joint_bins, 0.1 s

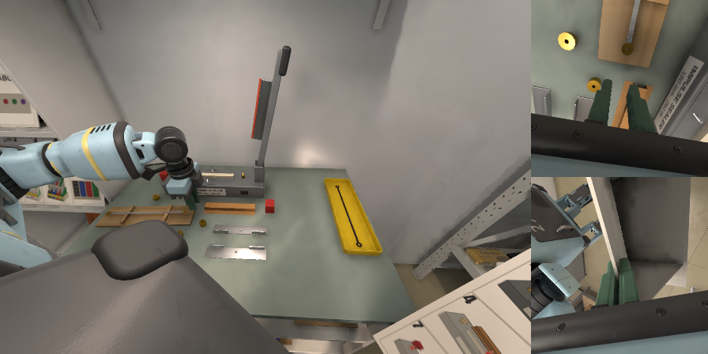R joints 154 65 -110 107 -40 107 -8, 352 -311 281, -41 28 -87, 72 -49 -50, 3. L joints 124 94 -103 123 87 -86 -26, 348 462 65, 1 -1 -100, 82 58 0, 21. Torso joints 425. Base. Head 37 39. Camera 173 51 485, 62 46 -63, 60 -80 0

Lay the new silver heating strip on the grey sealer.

128 128 128 128 128 128 128 1 128 131 129 127 128 128 127 48 128 128 128 128 128 128
